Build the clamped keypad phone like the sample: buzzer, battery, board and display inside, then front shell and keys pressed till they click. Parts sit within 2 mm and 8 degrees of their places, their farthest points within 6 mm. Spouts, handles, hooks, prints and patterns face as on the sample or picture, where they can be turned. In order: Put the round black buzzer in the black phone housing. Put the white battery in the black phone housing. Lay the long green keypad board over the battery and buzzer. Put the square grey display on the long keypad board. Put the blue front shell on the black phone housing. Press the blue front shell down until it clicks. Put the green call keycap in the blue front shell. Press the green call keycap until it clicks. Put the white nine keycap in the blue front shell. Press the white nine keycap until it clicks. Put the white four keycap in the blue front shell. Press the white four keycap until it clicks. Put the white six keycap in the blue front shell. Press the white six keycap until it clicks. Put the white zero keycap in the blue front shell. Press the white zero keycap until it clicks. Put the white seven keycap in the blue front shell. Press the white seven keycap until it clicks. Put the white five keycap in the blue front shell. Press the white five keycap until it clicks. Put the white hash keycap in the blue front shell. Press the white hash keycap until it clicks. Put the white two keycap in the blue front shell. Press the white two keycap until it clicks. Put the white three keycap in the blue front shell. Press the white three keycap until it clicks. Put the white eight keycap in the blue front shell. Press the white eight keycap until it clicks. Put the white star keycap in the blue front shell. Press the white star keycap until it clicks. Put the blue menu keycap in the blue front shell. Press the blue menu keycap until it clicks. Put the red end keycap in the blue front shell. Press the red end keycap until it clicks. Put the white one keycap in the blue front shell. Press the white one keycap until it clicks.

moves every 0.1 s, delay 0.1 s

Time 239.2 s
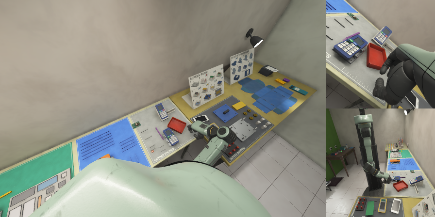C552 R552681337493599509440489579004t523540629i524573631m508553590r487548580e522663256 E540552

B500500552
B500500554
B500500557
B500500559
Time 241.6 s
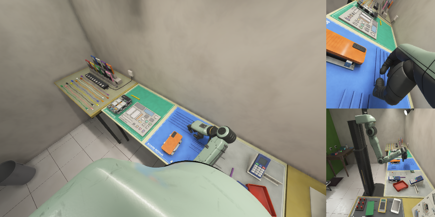C552 R552681337494599509440489579004t523540629i524573631m508553590r487548580e522663257 E540552

B500500560
B500500559
B500500557
B500500554
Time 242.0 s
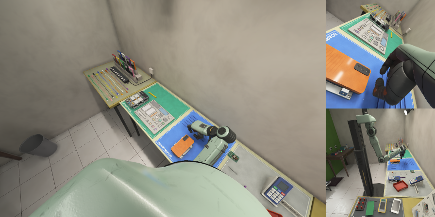C552 R552681337494599509440489579004t523540629i524573631m508553590r487548580e522663257 E540552

B500500551
B500500548
B500500545
B500500543
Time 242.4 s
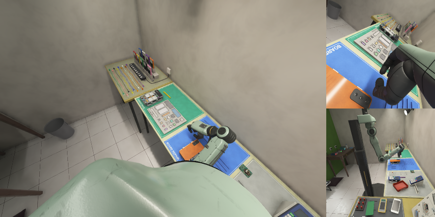C552 R552681337494599509440489579004t523540629i524573631m508553590r487548580e522663257 E540552

B500500540
B500500536
B500500533
R501500499 B500500529
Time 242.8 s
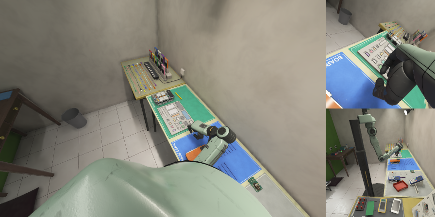C552 R552681337494599509440489579004t523540629i524573631m508553590r487548580e522663257 E540552

B500500526
B500500522
B500500518
B500500514
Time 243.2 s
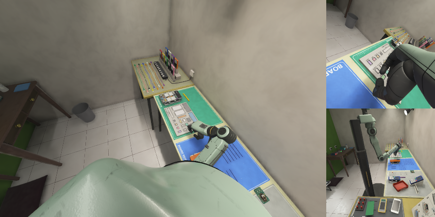C552 R552681336494599509440489579004t523540629i524573631m508553590r487548580e522663256 E540552

B500500511
B500500507
hold
B496500498
